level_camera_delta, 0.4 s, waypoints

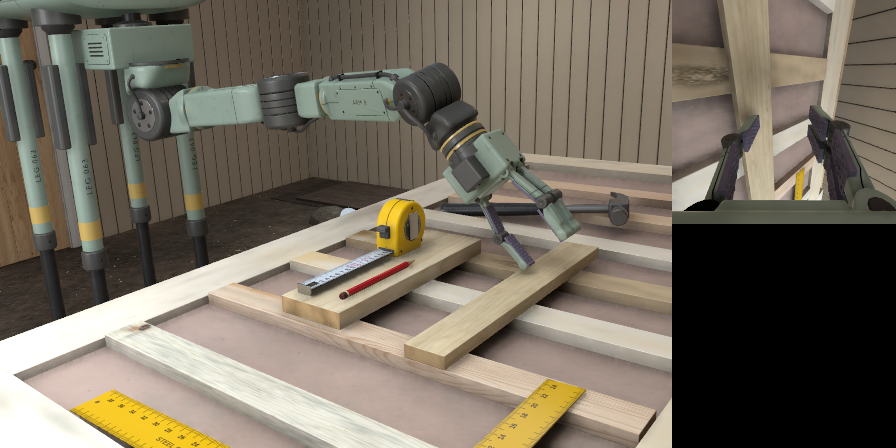R 244 279 820, 52 73 -45, 55 -69 -48, 62. Camera 385, -2 28 96, 100 6 0

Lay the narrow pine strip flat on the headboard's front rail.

R495512504502500502500
